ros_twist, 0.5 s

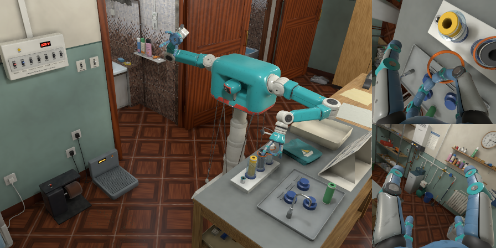R 413 -291 1446, 90 44 -7, 39 -86 -33, 126, tips 0 -73 123, 72 0 123, 0 72 123, -72 0 123. L 397 488 1015, 48 9 -87, -18 -96 -20, 0, tips 0 5 111, 76 0 122, 0 -6 111, -76 0 122. Base. Camera 1658 1071 1996, -61 -60 -52, -71 71 2

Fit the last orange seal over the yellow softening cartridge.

right_twist: {linear: {x: 0.000, y: 0.000, z: 0.000}, angular: {x: 0.00, y: 0.00, z: 0.00}}
right_gripper: {position: 0.126}
right_thumb: {thumb_x: 0.000, thumb_y: 0.000, thumb_z: 0.000}
right_index: {index_x: 0.000, index_y: 0.000, index_z: 0.000}
right_middle: {middle_x: 0.000, middle_y: 0.000, middle_z: 0.000}
right_ring: {ring_x: 0.000, ring_y: 0.000, ring_z: 0.000}
left_twist: {linear: {x: 0.052, y: -0.094, z: 0.014}, angular: {x: 0.79, y: 0.00, z: -1.24}}
left_gripper: {position: 0.000}
left_thumb: {thumb_x: 0.000, thumb_y: 0.000, thumb_z: 0.000}
left_index: {index_x: 0.000, index_y: 0.000, index_z: 0.000}
left_middle: {middle_x: 0.000, middle_y: 0.000, middle_z: 0.000}
left_ring: {ring_x: 0.000, ring_y: 0.000, ring_z: 0.000}
cmd_vel: {linear: {x: 0.000, y: 0.000}, angular: {z: 0.000}}
